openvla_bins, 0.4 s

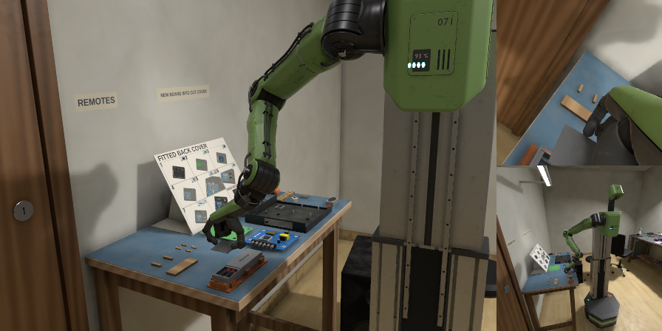R -60 211 1067, 3 97 23, -86 -9 50, 27, tips 16 18 107, 16 76 108, 6 44 63, -10 43 56. Base. Camera 534, -3 -98 -22

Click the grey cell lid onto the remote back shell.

129 128 126 127 129 128 31 128 128 128 128 128 128 128 128 128 128 128 128 128 128 128
